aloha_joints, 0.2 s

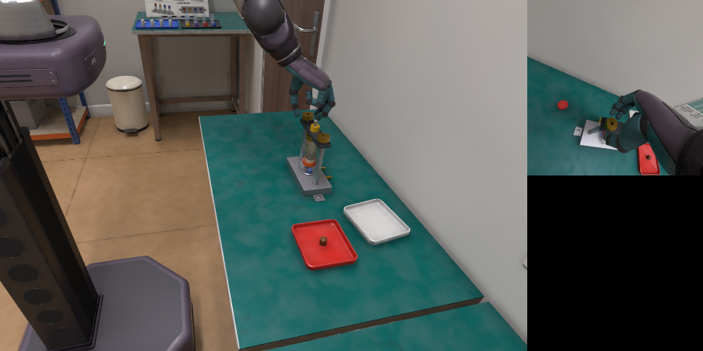R joints -37 60 -48 107 -59 -22 99, 587 -17 156, 0 0 -100, 96 -27 0, 33, tips 15 23 124, 24 70 125, 6 71 125, -10 41 62, -22 39 58. Torso joints 820. Base. Camera 306 -677 485, 21 78 -59, 97 -23 5
[-0.642, 1.049, -0.832, 1.864, -1.024, -0.391, 1.728, 0.34, 0.015, 0.023, 0.124, 0.024, 0.070, 0.125, 0.006, 0.071, 0.125, -0.010, 0.041, 0.062, -0.022, 0.039, 0.058, 0.820, 0.000, 0.000, 0.000]

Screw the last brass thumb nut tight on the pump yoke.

[-0.578, 1.066, -0.887, 1.855, -1.068, -0.682, 1.453, 0.34, 0.015, 0.023, 0.124, 0.024, 0.069, 0.125, 0.006, 0.071, 0.125, -0.010, 0.041, 0.064, -0.022, 0.039, 0.059, 0.819, 0.000, 0.000, 0.000]
